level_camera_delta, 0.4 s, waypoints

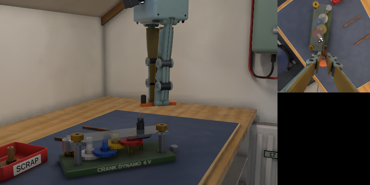R 45 116 697, 0 100 1, -37 -1 93, 21. Camera 259, 0 16 99, 100 0 0

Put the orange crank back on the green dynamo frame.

R455495456499500500491
